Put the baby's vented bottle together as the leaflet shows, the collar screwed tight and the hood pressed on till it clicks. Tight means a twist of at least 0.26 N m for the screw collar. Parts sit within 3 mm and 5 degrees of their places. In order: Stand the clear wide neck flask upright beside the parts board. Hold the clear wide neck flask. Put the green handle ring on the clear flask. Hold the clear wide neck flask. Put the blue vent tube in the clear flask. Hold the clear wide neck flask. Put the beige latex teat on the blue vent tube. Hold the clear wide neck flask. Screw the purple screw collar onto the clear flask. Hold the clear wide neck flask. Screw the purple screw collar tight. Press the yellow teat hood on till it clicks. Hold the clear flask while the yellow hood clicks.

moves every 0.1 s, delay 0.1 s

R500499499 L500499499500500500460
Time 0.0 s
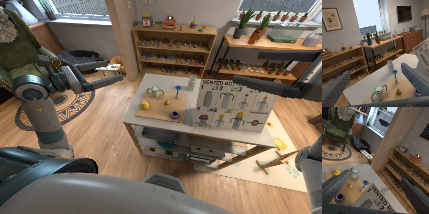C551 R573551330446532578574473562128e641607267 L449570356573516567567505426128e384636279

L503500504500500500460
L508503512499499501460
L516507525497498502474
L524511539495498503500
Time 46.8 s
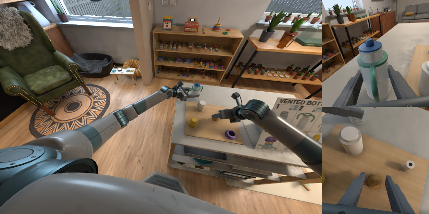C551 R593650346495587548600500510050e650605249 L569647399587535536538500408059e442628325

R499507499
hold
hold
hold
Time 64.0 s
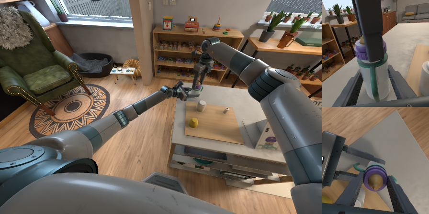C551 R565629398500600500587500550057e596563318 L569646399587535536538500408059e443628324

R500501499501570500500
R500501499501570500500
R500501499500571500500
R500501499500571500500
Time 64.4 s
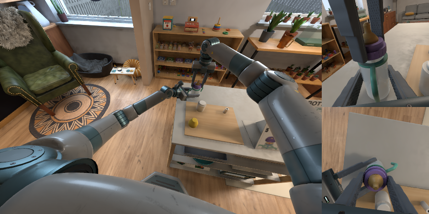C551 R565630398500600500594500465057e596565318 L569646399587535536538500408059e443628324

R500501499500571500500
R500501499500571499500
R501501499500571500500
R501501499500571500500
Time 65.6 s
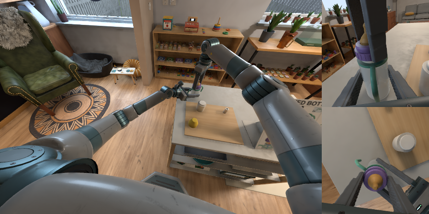C551 R565630398500600500431500428057e594570318 L569647399587535536538500408059e443628324

hold
hold
R501501498500500500515
hold
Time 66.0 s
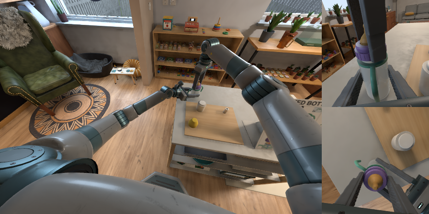C551 R565630398500600500430500429057e594570318 L569647399587535536538500408059e443628324

hold
R500499499
R500498499500497500500
R500498499500479500500
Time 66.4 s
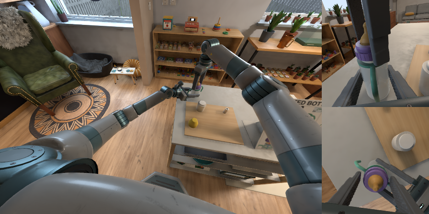C551 R565631398500600500430500429072e594570317 L569647399587534536538500408059e442628324

R500498498500458500500
R500498498500442500500
R500498498500435500500
R500499498501433500500
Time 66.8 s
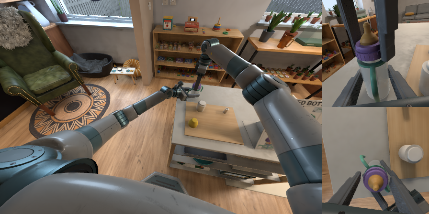C551 R565631398500600499468499405072e594569317 L569647399587534536538500408059e442628324

R500499499501432500500
R500499499500431500500
R499499498500431500500
R499499498500431500500
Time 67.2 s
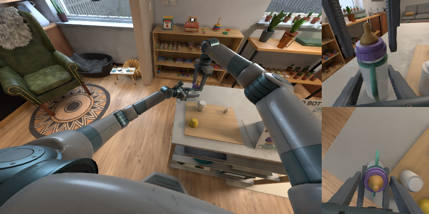C551 R565631398500600500550500413072e595567318 L569647399587534536538500408059e442628324

R500499498500431500500
R500498499500431500500
R500498499500431500500
R500499499500431500500
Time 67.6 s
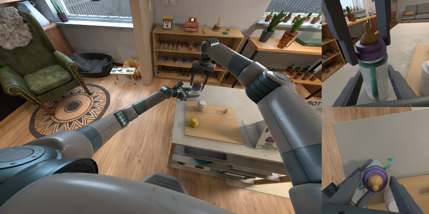C551 R565631398501600500593499463072e595566318 L569647399587535536538500408059e442628324

R500499499500431501500
R500499498500431501500
R500498498500431500500
R499498499500431500500
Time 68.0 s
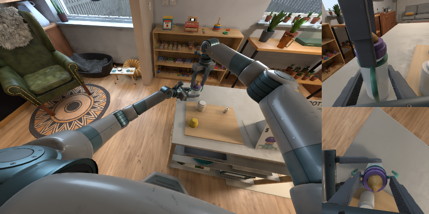C551 R566631398500600500588500547072e596564317 L569647399587534536538500408059e442628324

R500498499500431500500
R500499499500431500500
R500499498500431500500
R500499498500431500500
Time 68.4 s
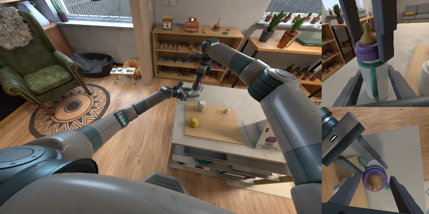C551 R566630398500600500540500592072e596563318 L569647399587534536538500408059e442628324

R500499498500431500500
R500499499500431500500
R499499499500431500500
R499498499500431500500
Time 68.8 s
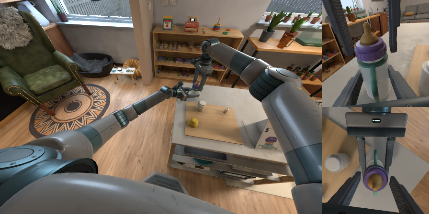C551 R566630398500600500465500594072e596562317 L569647399587534536538500408059e442628324

R499498499500431500500
R500498499500431500500
R500499498500434500500
R500499498500452500500
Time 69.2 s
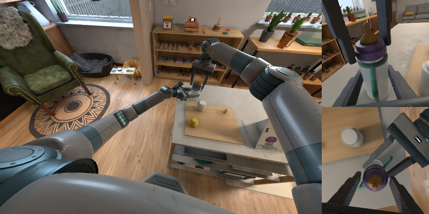C551 R565630398500600500410500543072e596562318 L569647399587534536538500408059e442628324

R500499498500473500500
hold
hold
hold
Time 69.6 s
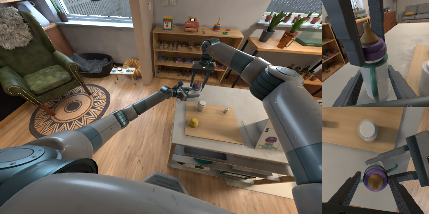C551 R565630398500600500401500512072e596561318 L569647399587534536538500408059e442628324

hold
R500499499500500500460
R500499499500500500460
R500499498500500500460
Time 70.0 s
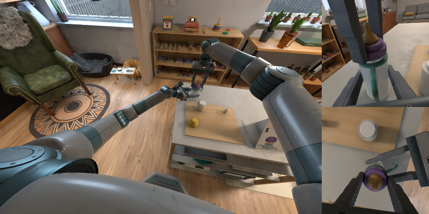C551 R565630398500600500401500512058e596561318 L569647399587535536538500408059e442628324

R500499498500500500490
R500499498500503500490
R500499498500521500490
R500499498500541500500e494507503
R500499499500557500500
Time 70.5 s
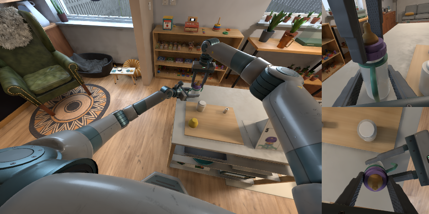C551 R565630398500600500402500517057e596561318 L569647399587534536538500408059e442628324

R500499499500564500500
R500499499500567500500
R500499498500568500500
R500499498500568500500
